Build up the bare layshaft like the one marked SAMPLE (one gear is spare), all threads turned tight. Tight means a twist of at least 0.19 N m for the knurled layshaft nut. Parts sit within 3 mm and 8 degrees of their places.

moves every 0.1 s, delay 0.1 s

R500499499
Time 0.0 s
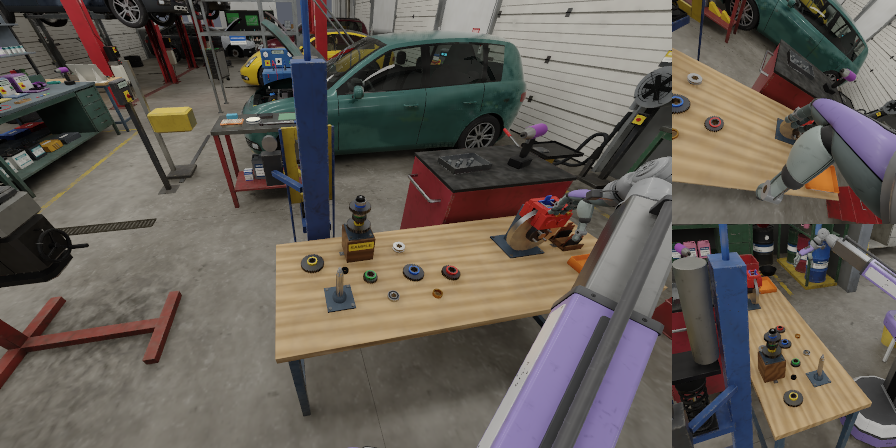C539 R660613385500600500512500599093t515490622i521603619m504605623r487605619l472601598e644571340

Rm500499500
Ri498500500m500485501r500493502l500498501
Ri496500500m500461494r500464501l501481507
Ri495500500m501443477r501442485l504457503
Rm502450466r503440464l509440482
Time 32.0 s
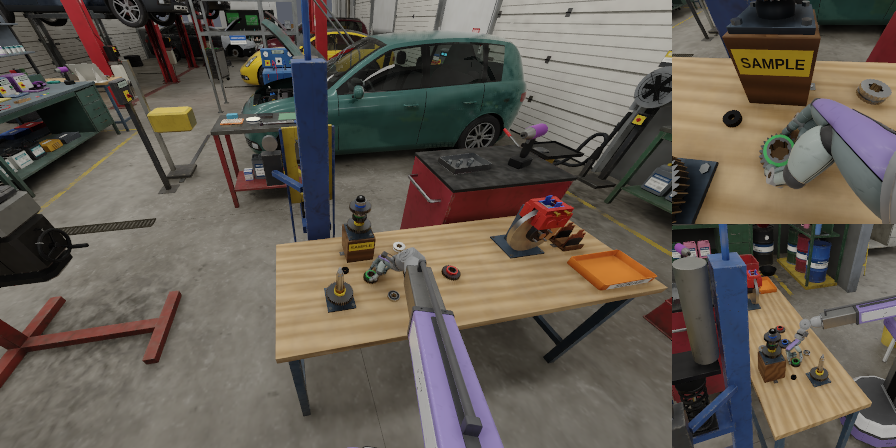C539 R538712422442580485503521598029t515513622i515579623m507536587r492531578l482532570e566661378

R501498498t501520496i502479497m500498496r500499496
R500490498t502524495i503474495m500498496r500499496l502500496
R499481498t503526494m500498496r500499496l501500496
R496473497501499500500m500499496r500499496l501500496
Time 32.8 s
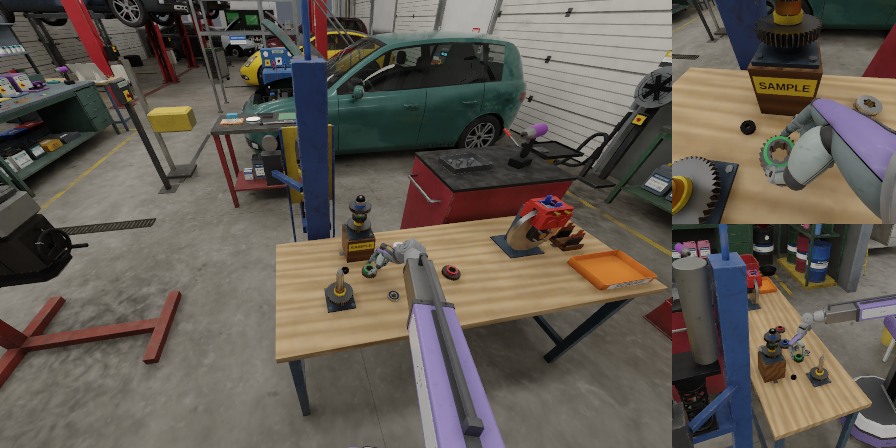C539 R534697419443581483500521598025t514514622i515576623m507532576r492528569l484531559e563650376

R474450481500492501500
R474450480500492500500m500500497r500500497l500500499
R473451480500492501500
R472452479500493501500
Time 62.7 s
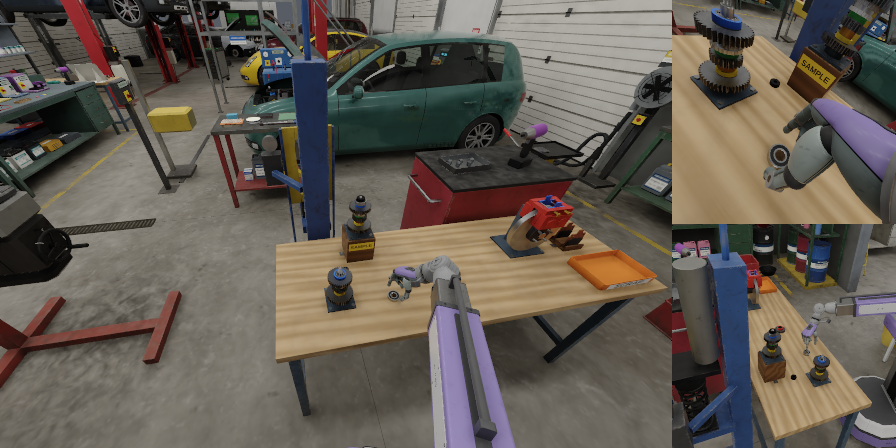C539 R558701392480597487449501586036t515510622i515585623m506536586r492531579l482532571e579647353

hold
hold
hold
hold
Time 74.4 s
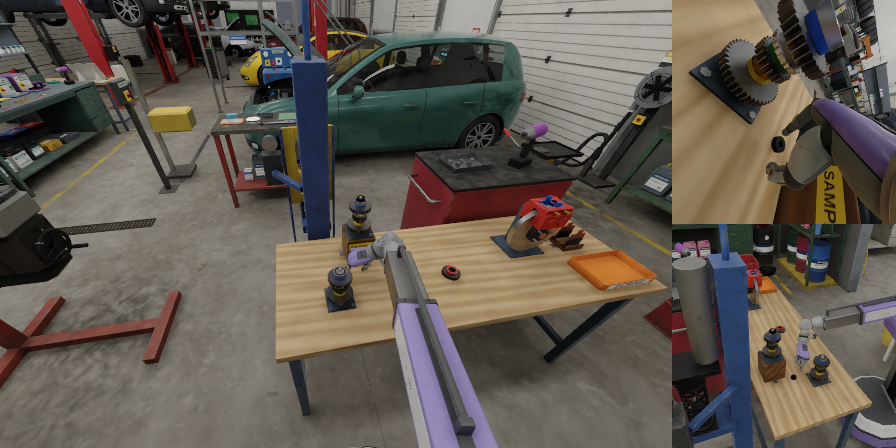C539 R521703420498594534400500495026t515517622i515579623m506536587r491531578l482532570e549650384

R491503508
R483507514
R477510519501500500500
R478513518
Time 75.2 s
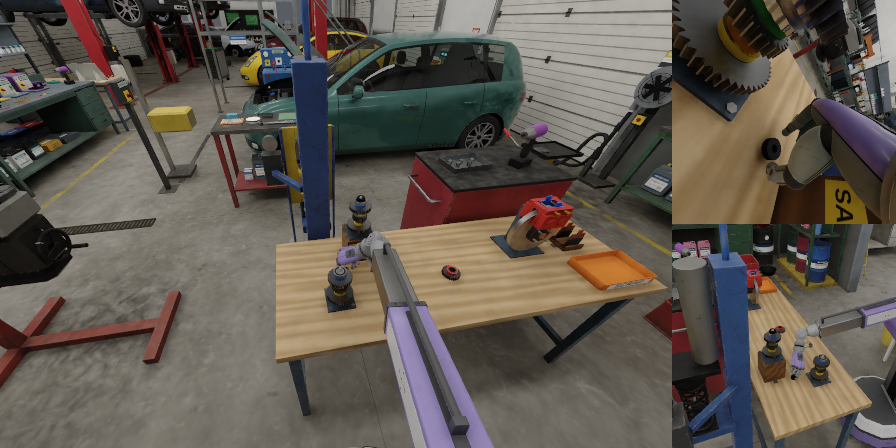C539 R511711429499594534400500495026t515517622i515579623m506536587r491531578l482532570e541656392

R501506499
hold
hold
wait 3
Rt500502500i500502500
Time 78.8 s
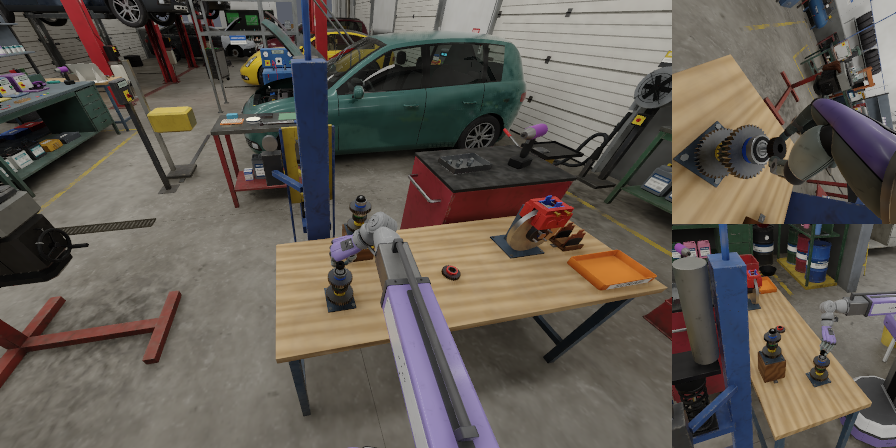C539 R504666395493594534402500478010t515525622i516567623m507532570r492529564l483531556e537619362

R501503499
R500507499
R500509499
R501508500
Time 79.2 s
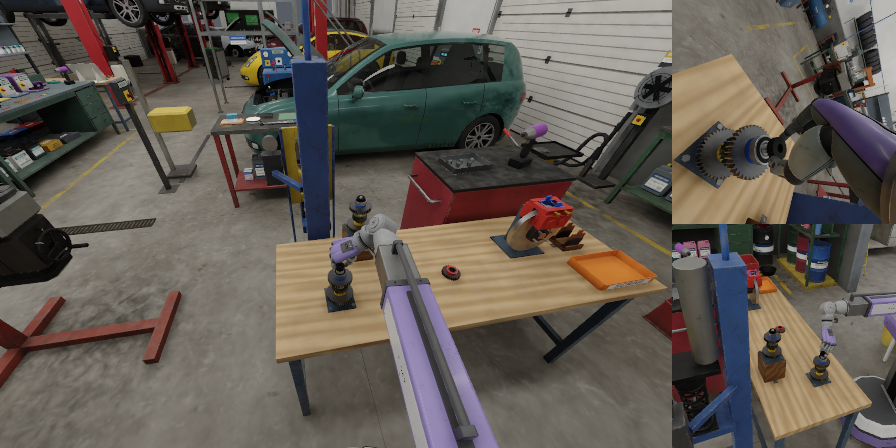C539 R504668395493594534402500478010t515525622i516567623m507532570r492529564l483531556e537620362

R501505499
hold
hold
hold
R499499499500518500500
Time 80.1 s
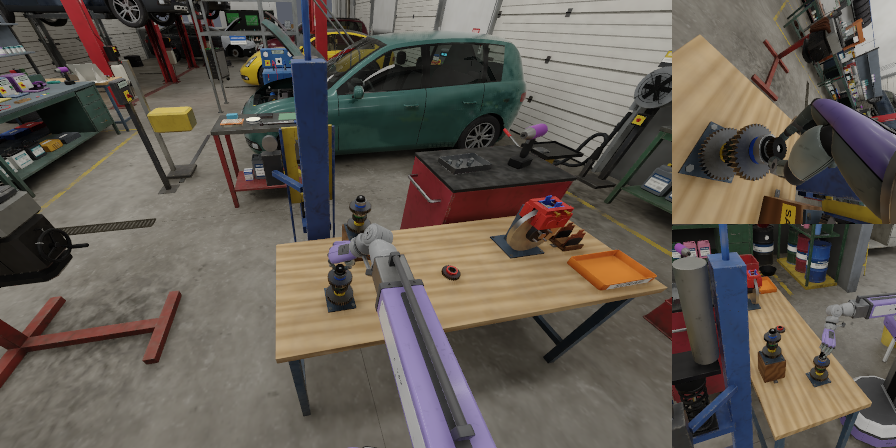C539 R504670395504594534400501508010t515525622i516567623m507532570r492529564l483531556e532622352

R498499501501559500500
R498499502501559500500
R499499503501559499500
R500499503501559499500
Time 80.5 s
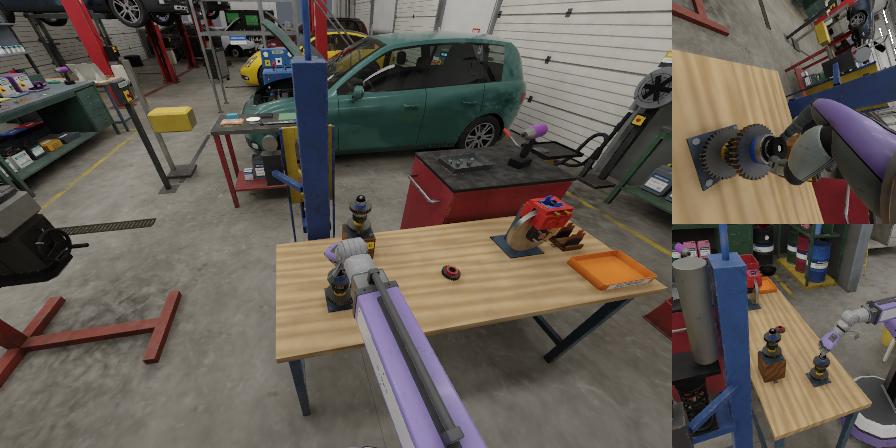C539 R504670395528594518442501582010t515526622i515568623m507532570r492529564l483531556e517622341

R501499504501560499500
R501499503501560498500
R502499503501560498500
R503499503500560499500
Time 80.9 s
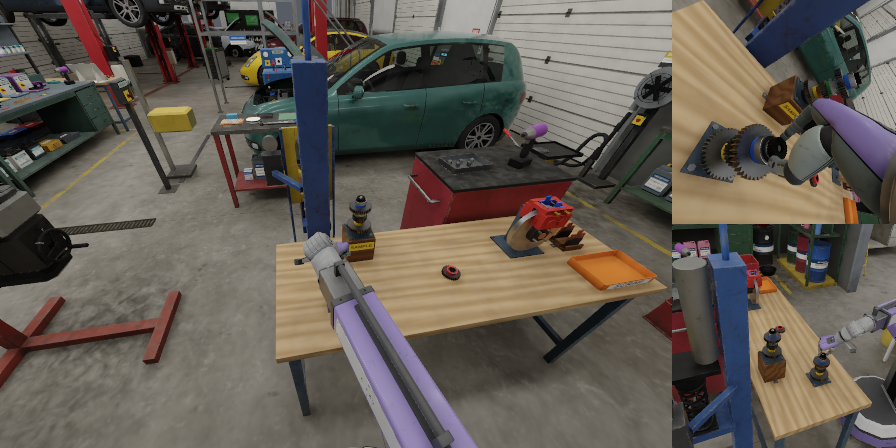C539 R504670396533594493517501598010t515526622i515568623m507532570r492529564l483531556e497622348

R503499502500559499500t502514496i502485497r500500499
R503499501499554499500t501505499i501495499l501500500
R503499500499544499500t500499500i500501500r499500500l500500499
R502499499501515501500r499500500l499500500
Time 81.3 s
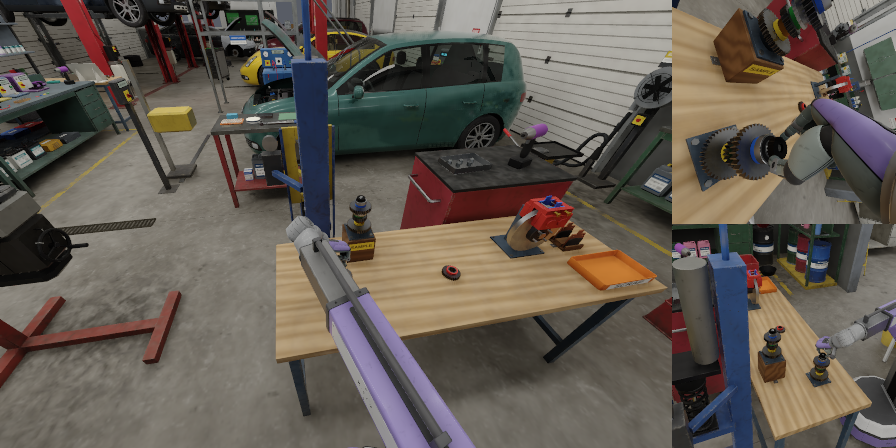C539 R504670396519594473581500558010t515526622i515569623m507533570r492529564l483531556e486622368

R501499498504485502500t500499500r500500499l500500501
R500498496507464504500i500501500r501500500
R501498496507457506500t500497500i500503500
R501498496507455508500t500494500i500507500m500500504r500500503l500500502
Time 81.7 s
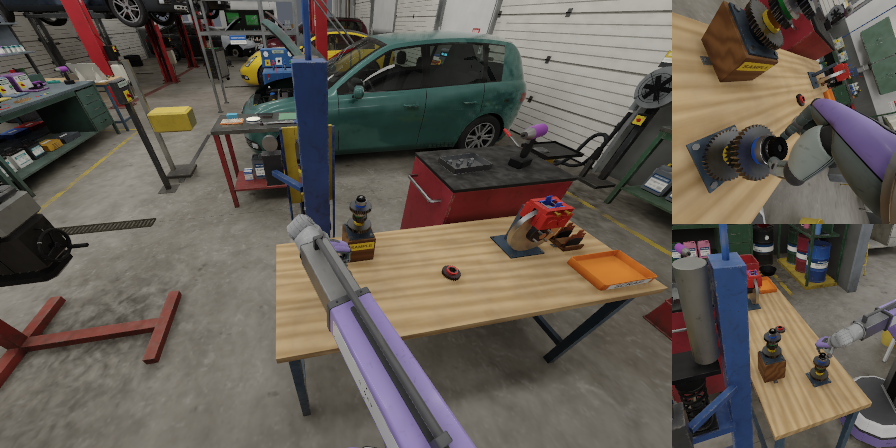C539 R505671395518596477578500563013t515524622i515570623m507533570r492529564l482531556e488622364

R501499497506454509500t500494500i500507500m500501507l500500508
R501499497505453510500i500504500m500502512r499501509l500501510
R502498498503454510500t500499500m500502507l500500505
R503498498502453511500i500499500m500502506r499501504l500500505
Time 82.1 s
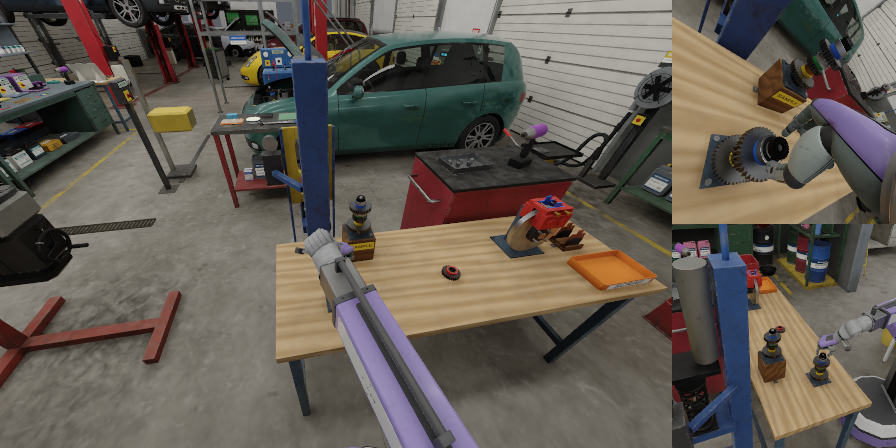C539 R504671395515599494528501596023t515518622i515578623m507533577r492529570l482531563e503621347

R503498499500453511500r500501503l500500505
R503498500499454509500m500501503r500501503
R502498501499454507500m499501503r500501503
R502498500499454504500m499501503l500501502
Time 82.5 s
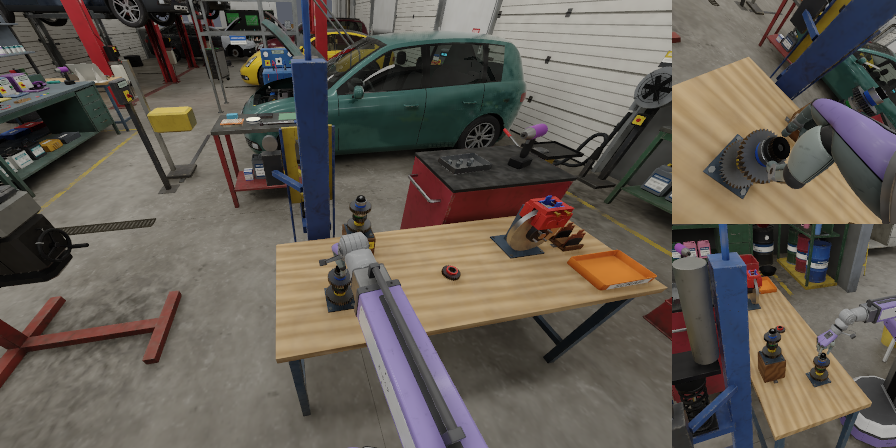C539 R504671395504600500467501594023t515518622i515577623m507535583r492531576l482531569e521621346

R502499500499454503500t500501500i500498500m500501503
R501499500500454502500t500504500i500494500
R501499500500454501500t500504500
R501498500500457501500t500504500i500494500
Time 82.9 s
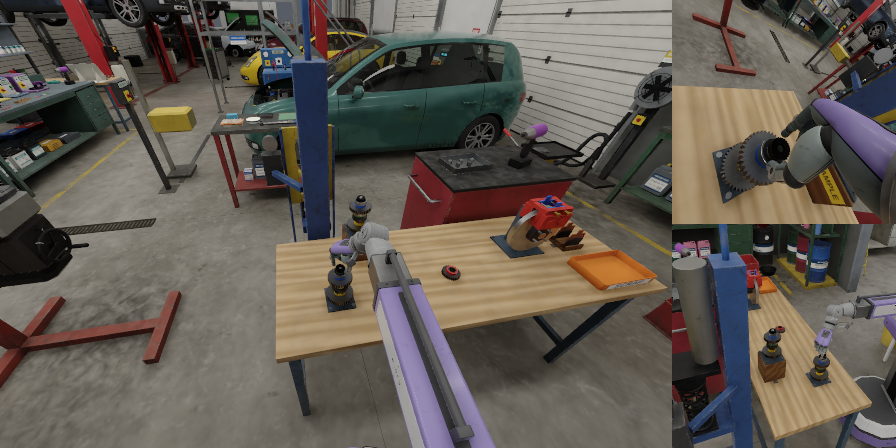C539 R504670395500600500419500559021t515519622i515575623m506536586r491531578l482532570e532621357

R502498500499466501500t500504500i500494500
R502499500499495501500t500504500i500494499
R501500499500526500500t499500500i500498500
R501500498500549500500t500506498i501491499m500499499r500500499l501501500
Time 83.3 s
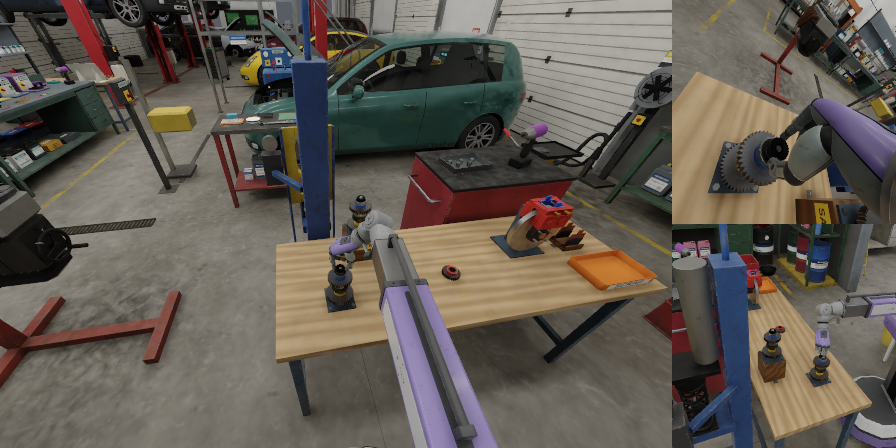C539 R504670395500600500403500522015t515523622i515569623m507536587r491531578l482532570e535621368

R501499499500558500500t501513496i502484497m500498496r500499496l502500497
R501499499500561500500t502518495i503480496m500498496l502499496
R501498499501561500500t502516495i503480495m500498496r500499496l502499496
R501498499501562499500t502517495i503479495m500498496r500499496l502499496
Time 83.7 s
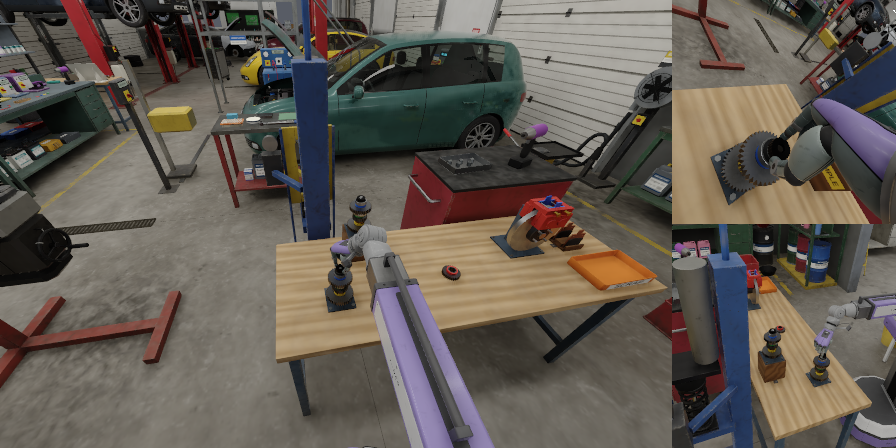C539 R504671395500600499440501580011t514525621i515568623m507535584r492531576l483531567e528621351

R501498499501562499500t503516495m500498496r500499496l501499496
R501498499501561499500m500499496r500499496l501499496
R501498499501562499500m500499496r500499496l501500497
R501498499501562499500m500499496r500499496l501500497
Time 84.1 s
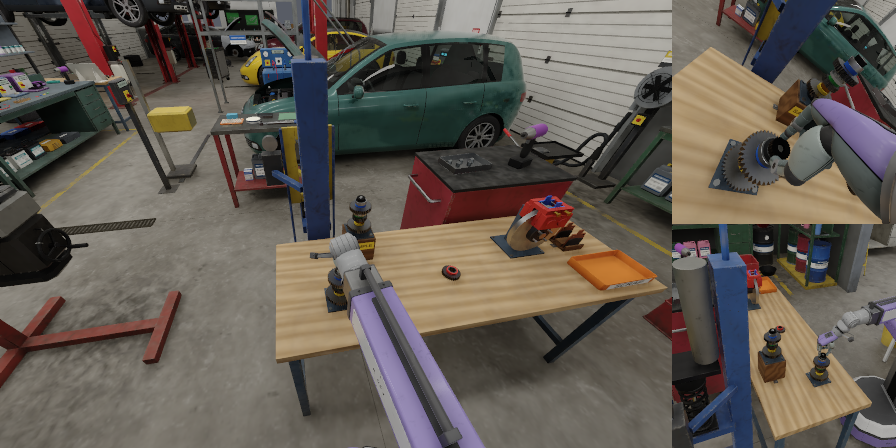C539 R504671395499600499517501598010t514526621i515568623m507533579r492529571l484530562e512621344

R501498499500562499500m500499496r500499496
R501498499500562499500m500499496r500499496l500500498
R500498499499561499500t501512497i502484497m500500498r500500497
R500498498499556499500t500504499i500495499m500500501r500501500l500500501
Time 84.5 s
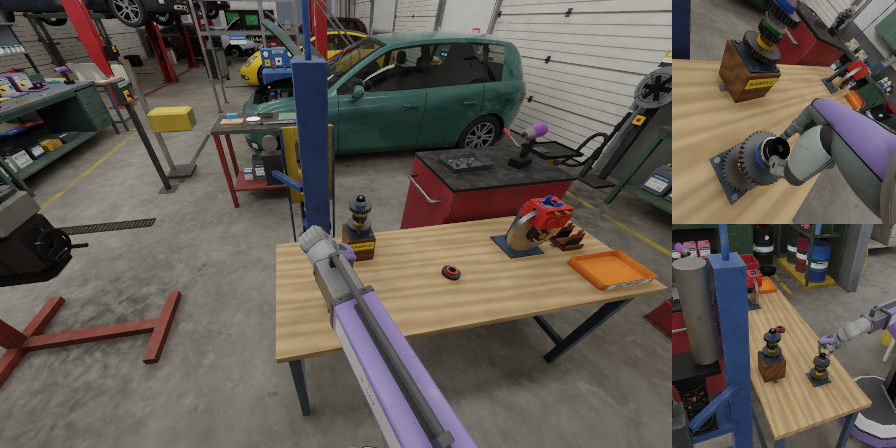C539 R505671395499600500584501554009t515526621i515568623m507532574r492528568l484530558e495621354

R500498499499545499500t500499500i500501500m500500502r500501502
R500498499499512499500m500500502r500500502
R500498499499477500500t500499500
R501499498500452500500t500499500i500499500
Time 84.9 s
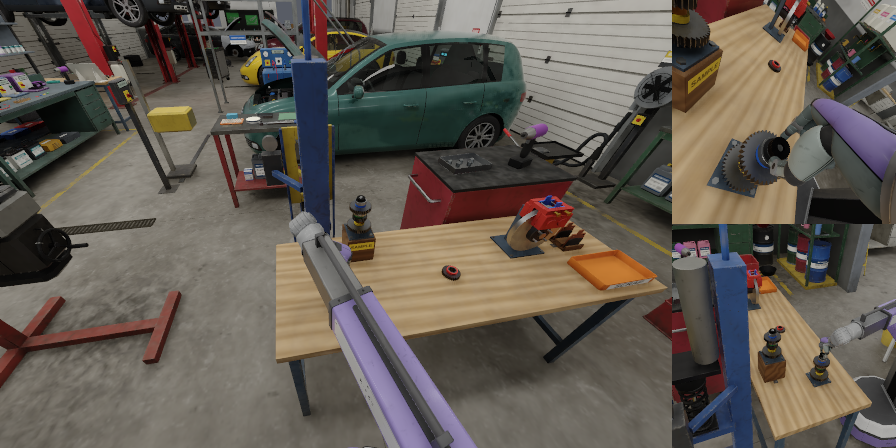C539 R504671395500600500600500502012t515525621i515571623m507532575r492529569l483530559e488621368

R501499498500442500500t500497500i500502500
R500499499500438500500t500495500i500505500m500501503r500501502l500500503
R500499499501438500500m500502505r499502505l499501505
R501499499501438501500t500498501i500502500m500502506
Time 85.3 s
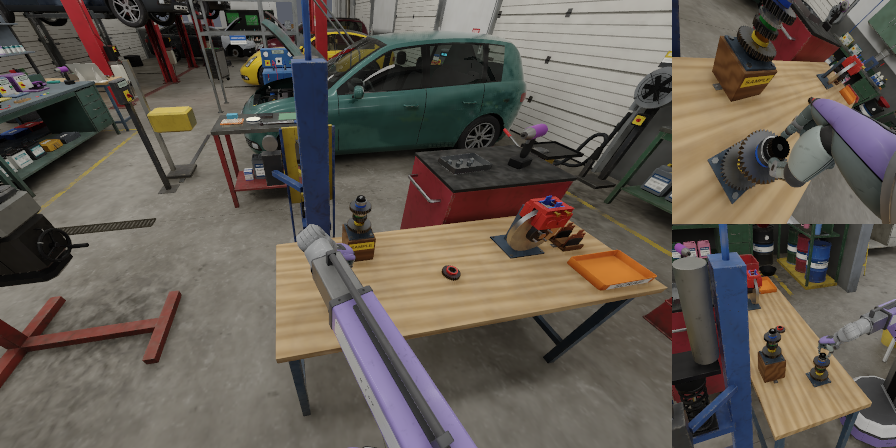C539 R505671395500600499582500558014t515523621i515572623m507532576r492529569l484530559e497621352

R502498499501439501500m499502506r499502504l499502507
R502498500501439501500m499503505r500501504l500502507
R502498500501438501500m500501503
R502498500501439501500m500501503
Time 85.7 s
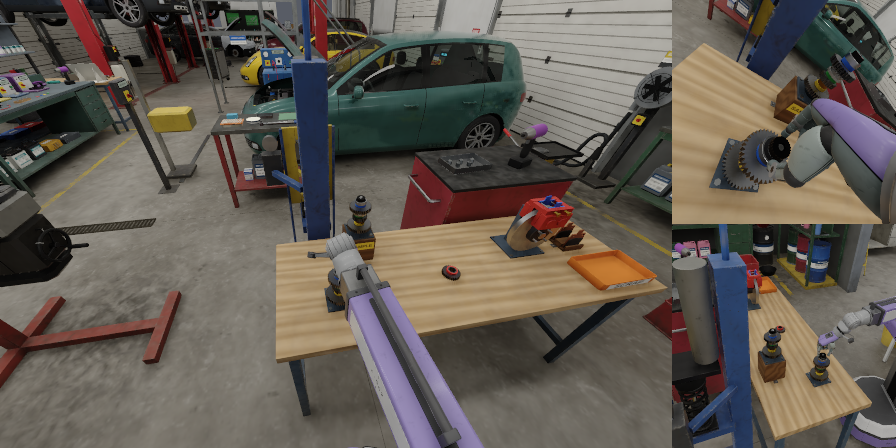C539 R504671395501600498502502600020t515520622i515575623m506535584r491531576l482532568e515621344

R502498501501438502500t500503500i500495500m500501502
R501498501501439502500t500506500i500492500l500500501
R501498501500439502500i500491500
R501498500500444502500t500505500i500495500
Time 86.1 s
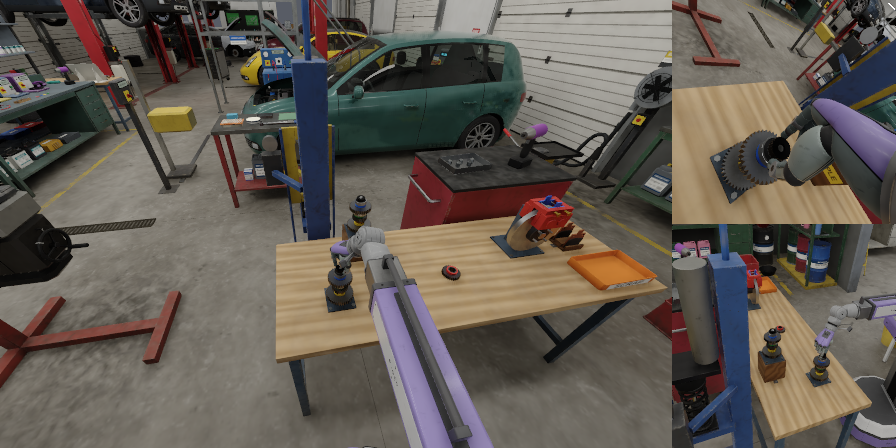C539 R504671395501600499436501577018t515522622i515573623m506536586r492531578l482532570e530621354

R502498500500452502500t500504499i501494500
R502498500500470501500t501511496i502488498m500499497r500499497l501500498
Rt501518494i503481496m500498496r500499496l501499496
Rt500519494i503480496m500498496r500499496l502499496
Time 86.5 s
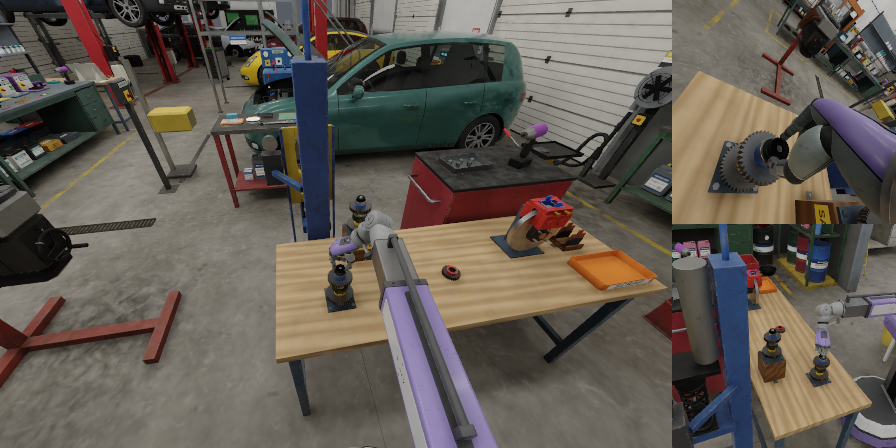C539 R504671395500600501401500515013t516525622i515568623m506536586r492531578l482532569e535621369

Rt500513496i502486497m500498496r500499496l502499496
Rt499508498i501491499m500498496r500499496l501500496
R501499499500510500500t499511497i501489498m500499496r500499496l501499496
R501499499500527500500t500513496i502487497m500499496r500499496l501499496
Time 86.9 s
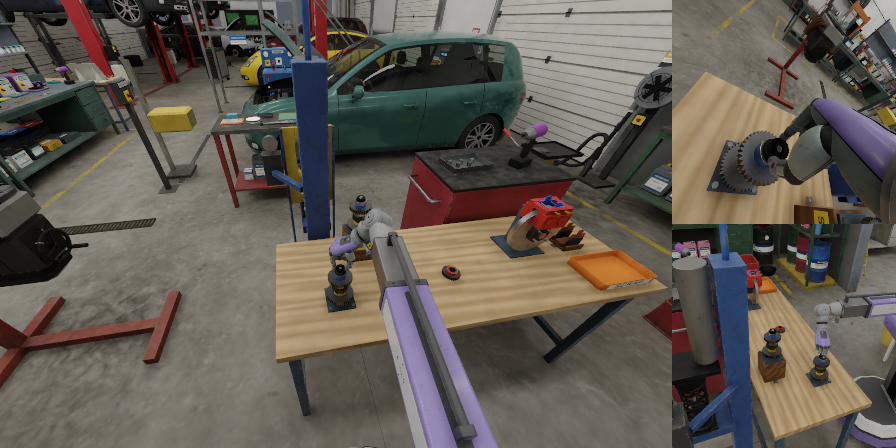C539 R504671395500600500401500513011t516525622i515567623m506533581r492530573l484531564e535621370

R501499499500545500500t500511497i501489498m500499496r500499496
R501499499500555500500t501508498i501492499m500499496r500499496l500500498
R501499499500559500500t502510497i501489498m501499496r500499496
R501499499501561500500t502512497i501487498m501499496r500500496l500501499
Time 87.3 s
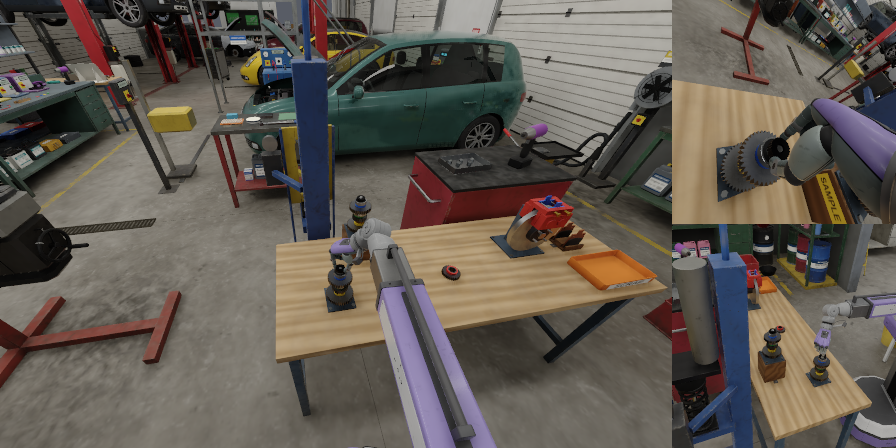C539 R504671395500600499420501559010t514525622i515568623m506532576r492528569l484530559e532621357

R501499499501562499500t503513496i502484497m500500497l500501499
R501499499501562499500t503515496i502482497m500500497r500500497l500501499
R501499499501561499500t503516495i503480496m500501498r500500497
R501499499501561499500t503517495
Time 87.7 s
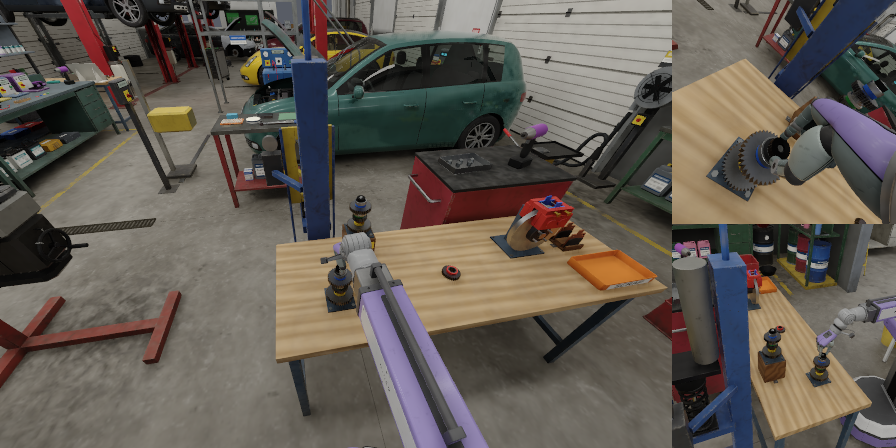C539 R504671395500600499488501599009t514526622i515568623m507532572r492528566l483531557e519621344

R501499499501562499500m500500499
R500499498500561499500r500501498
R500499498500561499500
R500499498499561499500
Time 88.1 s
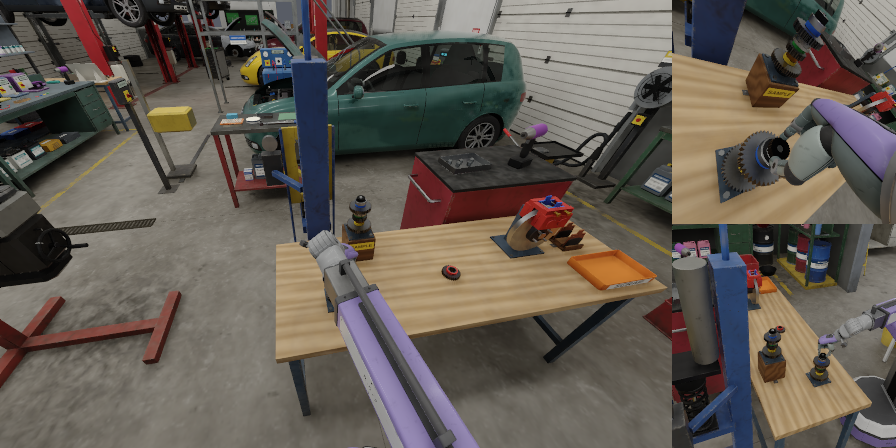C539 R505671395499600500556500583010t514526622i516567623m507532570r492528565l483531557e501621348

R500499498499559499500t502509498i501490499r500500499
R499499499498553499500t499500500i500501500r500499500
R499498499498529499500t500499500
R500499499499493499500
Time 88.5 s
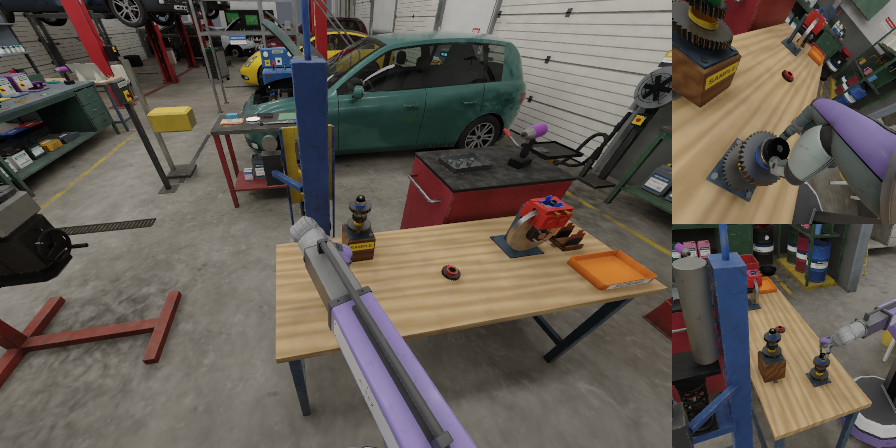C539 R505671395500600501600500510011t514525622i516569623m507532570r493529564l483531556e489621365

R501499498499462500500t501499500i500499500
R500499498499446500500t500498500i500499500
R500499499500441500500t500495500i500504500m500500501r500500501
R501499499501438500500t500495500i500506500m500500503r499500503l500500502
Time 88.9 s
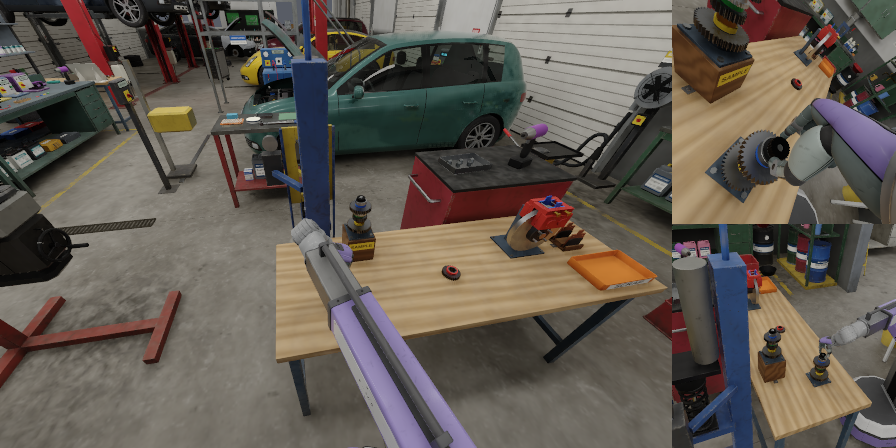C539 R505671395500600500595500531013t515524622i515571623m507532570r493528564l483531557e492621358

R501499498501438501500m499502511r499502507l500500509
R501498498500438501500t501499500i500502500m499501508r499501507l500500506
R501498499501438500500i500499500l500501509
R502498500501438501500m500501505r500501503
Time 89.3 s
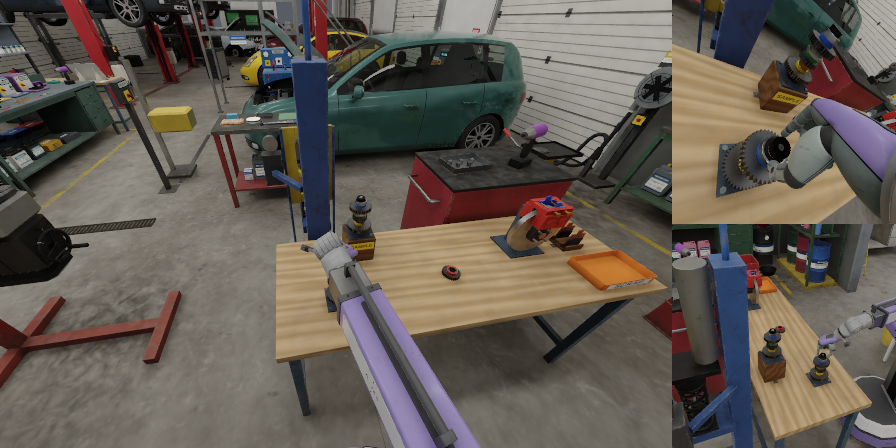C539 R504671395500600499533501594021t515519622i516576623m507533578r492529571l483531563e508621345

R502499500501439501500m500501505r500501503l500501506
R502499500501438501500m500501505r500501503l500501502
R501498500501439501500t500503500i500492499m500503504r500501502l500501503
R501498501500438502500t500505500i500490499m500502503
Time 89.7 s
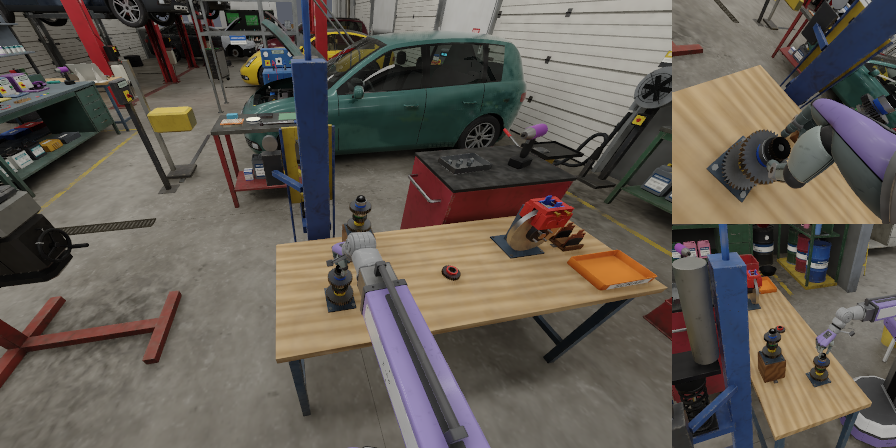C539 R504671395501600499454501589020t515520622i516575623m506534584r492530577l482532568e525621348

R501498501500441502500i500494499
R502498501500447502500t500504500i500503500
R502498499500470501500t499500500i500502500
R502499500500506501500t500507498i500494499m500500498r500500498l500500499
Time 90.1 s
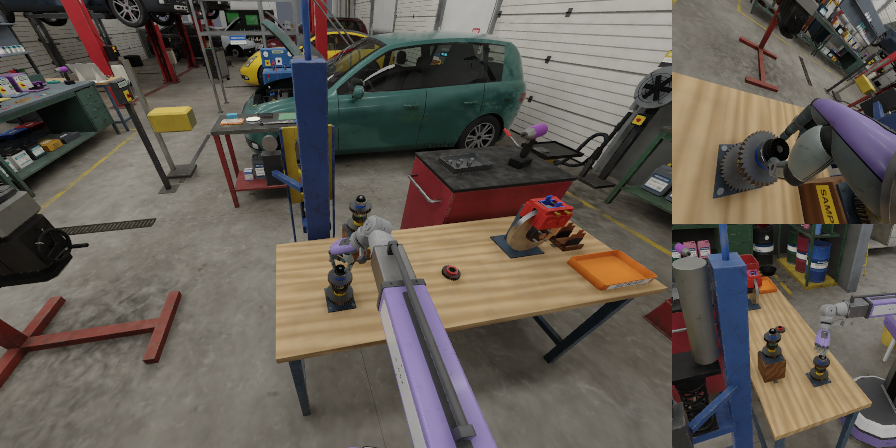C539 R504671395501600500408501539015t515523622i515569623m506536587r492531578l482532570e534621365

R501500499499537500500t501514496i501486498m500498496r500499496l501499497
R500499498500554500500t502517495i502483497m500498496l502499496
R500499499500560500500m500498496r500499496l502499496
R500499499501561500500t503517495i502483496m500498496r500499496l502499496
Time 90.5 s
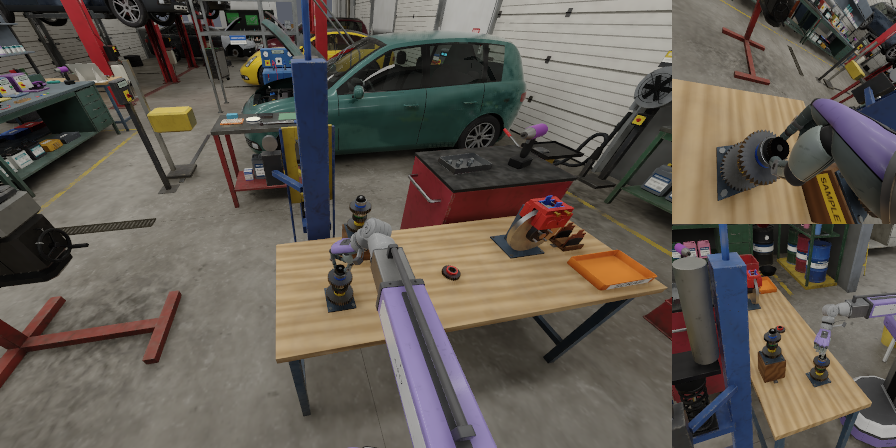C539 R504671395501600499419501559011t514526621i515568623m507535583r492531575l483531567e532621357

R501499499501561500500t504516495m500499496r500499496l501499496
R500499499501562499500m500499496r500499496l501499496
R500499499501562499500m500499496r500499496
R500499499501562499500m500499496r500499496l500500498
